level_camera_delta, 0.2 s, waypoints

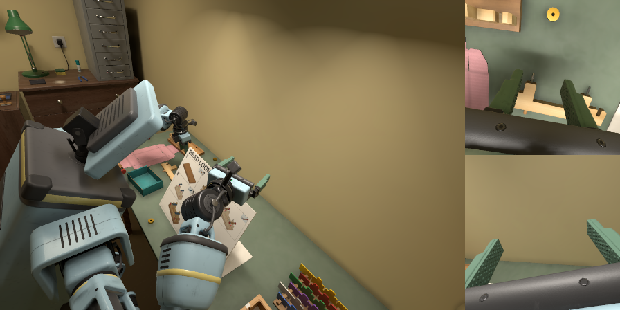R 87 387 521, 54 7 84, 84 3 -55, 110. L -183 658 1001, 10 99 10, 58 2 -81, 50. Base. Camera 770, 6 55 83, 99 -11 0

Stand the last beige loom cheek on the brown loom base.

R500500500500500500500 L516503464483501522500 B500500500
